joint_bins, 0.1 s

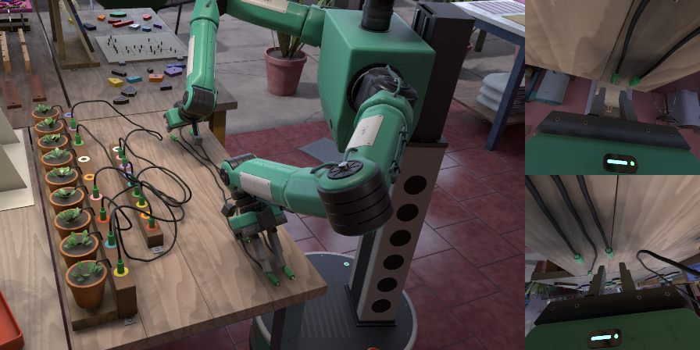R joints 102 16 -125 108 -111 96 -28, 562 -162 47, 37 -61 -71, 85 52 -1, 26. L joints 100 69 -128 133 -103 111 6, 316 444 47, -34 61 -72, -87 -49 0, 26. Torso joints 592. Camera 465 1272 803, -11 -84 -54, -99 8 8

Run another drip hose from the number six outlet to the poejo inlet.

126 128 127 128 125 126 129 59 125 126 128 127 127 126 129 59 128
